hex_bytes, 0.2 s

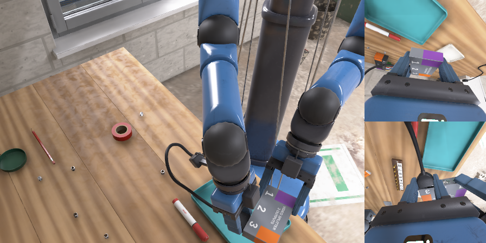R 113 673 339, 21 97 -11, 53 -2 85, 39. L 204 677 385, -27 86 -43, 85 0 -53, 70. Base. Camera 1683, -1 74 67, 100 1 0

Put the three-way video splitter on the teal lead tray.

8008008008008008006268008008008008008005D1800800800
